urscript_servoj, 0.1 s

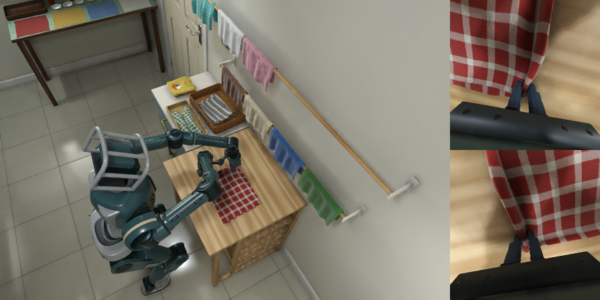R joints 106 -3 -124 81 113 -64 74, 448 32 13, 0 -8 -100, -1 -100 8, 16. L joints 83 -2 -90 32 89 -81 -148, 618 37 13, 1 -8 -100, 2 100 -8, 14. Torso joints 298. Base. Camera 66 -754 1510, 31 50 -81, 87 -49 3
servoj([1.8426, -0.0527, -2.1716, 1.4078, 1.9670, -1.1176, 1.2829]) # right
rq_move(219) # right
servoj([1.4414, -0.0263, -1.5641, 0.5556, 1.5520, -1.4133, -2.5853]) # left
rq_move(222) # left
set_torso([0.298])
set_base([0.000, 0.000, 0.0000])

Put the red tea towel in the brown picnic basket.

servoj([1.8410, -0.0567, -2.1768, 1.4037, 1.9664, -1.1270, 1.2819]) # right
rq_move(231) # right
servoj([1.4365, -0.0261, -1.5575, 0.5546, 1.5562, -1.4066, -2.5881]) # left
rq_move(229) # left
set_base([0.000, 0.000, 0.0002])
